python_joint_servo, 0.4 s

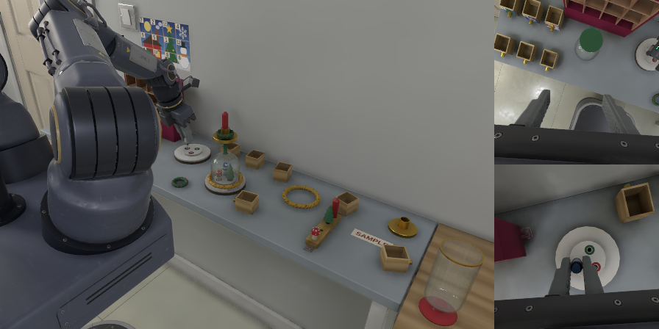R joints -65 96 -57 66 47 42 27, 544 145 58, 34 -5 -94, -14 -99 0, 16. L joints -5 1 -22 124 -29 37 14, 369 346 258, 26 6 -96, 23 -97 0, 72. Torso joints 507. Base. Camera -190 -594 556, 71 50 -50, 59 -81 3
right.servo_j([-1.134, 1.668, -0.996, 1.144, 0.818, 0.727, 0.476])
right.gripper.move(0.016)
left.servo_j([-0.084, 0.015, -0.390, 2.160, -0.505, 0.639, 0.242])
left.gripper.move(0.072)
torso.move(0.507)
base.move(0.000, 0.000, 0.000)

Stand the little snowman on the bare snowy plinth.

right.servo_j([-1.130, 1.682, -0.987, 1.141, 0.821, 0.712, 0.479])
right.gripper.move(0.012)
